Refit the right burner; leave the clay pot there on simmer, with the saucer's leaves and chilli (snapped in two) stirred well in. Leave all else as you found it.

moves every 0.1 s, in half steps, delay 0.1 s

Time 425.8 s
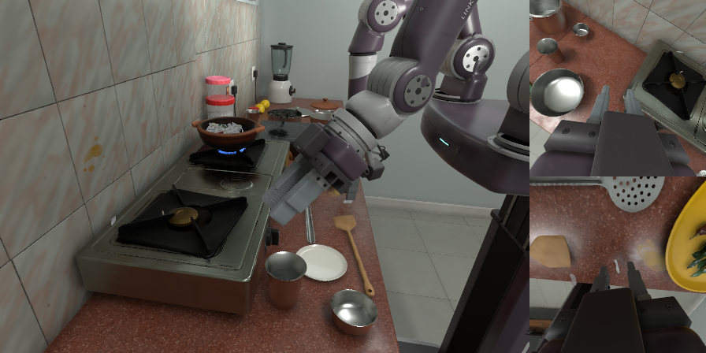C527 R569624464500600499486501599034e571496464 L504561342432571482475500597030e576459361

hold
hold
hold
hold
hold
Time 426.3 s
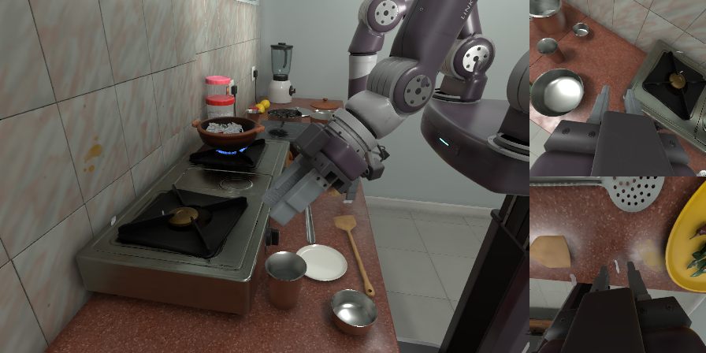C527 R569624464500600499486501599034e571496464 L504561342432571482475500597030e576459361

hold
hold
hold
hold
hold
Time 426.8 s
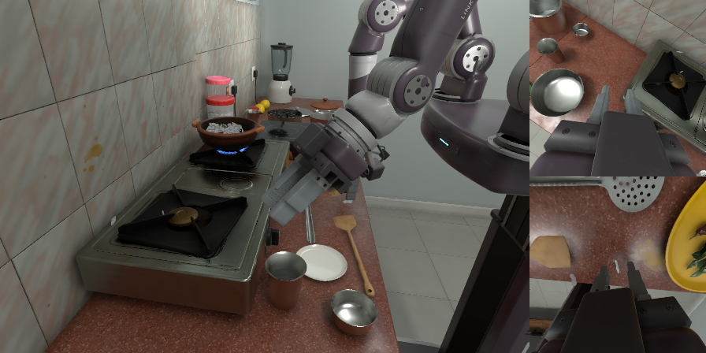C527 R569624464500600499486501599034e571496464 L504561342432571482475500597030e576459361

hold
hold
hold
hold
hold
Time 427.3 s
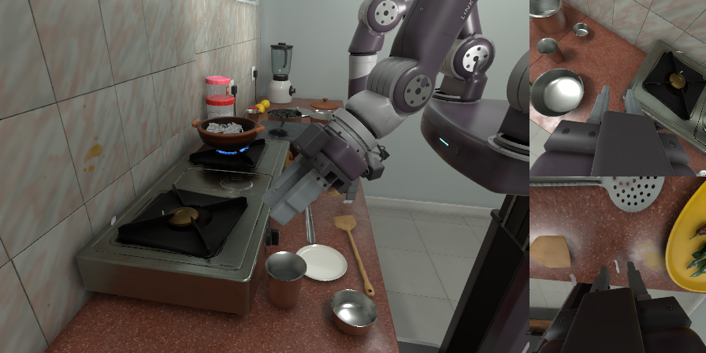C527 R569624464500600499486501599034e571496464 L504561342432571482475500597030e576459361

hold
hold
hold
hold
hold
